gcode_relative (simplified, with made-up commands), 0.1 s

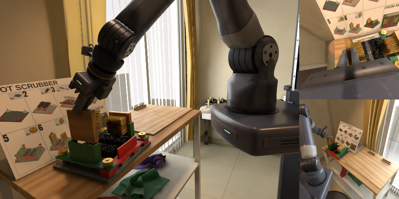R 592 73 196, 57 -31 -76, -47 -88 1, 15. Base. Camera 417 587 314, -4 -98 -20, -100 5 -6

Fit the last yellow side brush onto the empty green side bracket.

G91 G1 X0.1 Y-0.7 Z-1.6 A0.0 B0.0 C0.0 S0.2
